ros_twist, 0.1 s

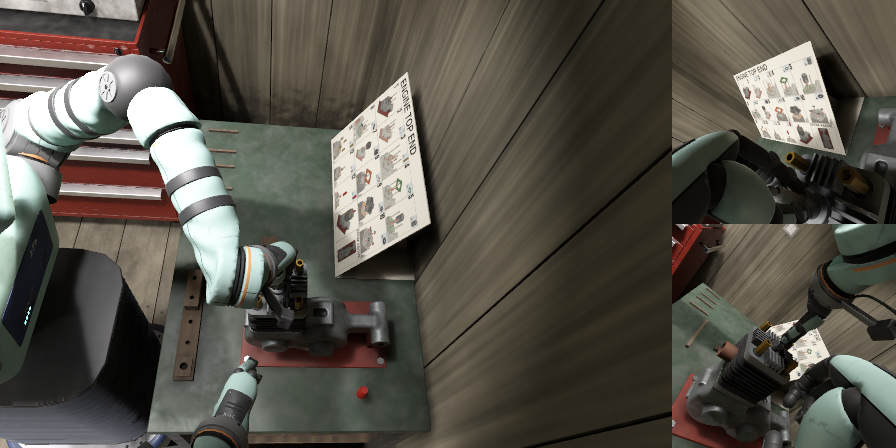R 475 -188 1081, 7 20 -98, 36 91 21, 14, tips 14 20 91, 14 58 92, 6 36 62. L 519 -2 1071, 0 0 -100, -48 -88 0, 7, tips 12 -29 104, 21 -47 106, 6 -51 105. Base. Camera 511 -332 1797, 12 51 -85, 99 -2 13

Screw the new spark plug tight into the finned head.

right_twist: {linear: {x: 0.000, y: 0.010, z: 0.002}, angular: {x: 0.00, y: 0.00, z: 0.00}}
right_gripper: {position: 0.014}
right_thumb: {thumb_x: 0.000, thumb_y: 0.000, thumb_z: 0.000}
right_index: {index_x: 0.000, index_y: 0.000, index_z: 0.000}
right_middle: {middle_x: 0.000, middle_y: 0.000, middle_z: 0.000}
left_twist: {linear: {x: 0.001, y: 0.008, z: -0.001}, angular: {x: -0.04, y: -0.01, z: -2.21}}
left_gripper: {position: 0.000}
left_thumb: {thumb_x: 0.005, thumb_y: -0.041, thumb_z: -0.012}
left_index: {index_x: -0.002, index_y: 0.015, index_z: -0.010}
left_middle: {middle_x: -0.005, middle_y: 0.015, middle_z: -0.006}
cmd_vel: {linear: {x: 0.000, y: 0.000}, angular: {z: 0.00}}
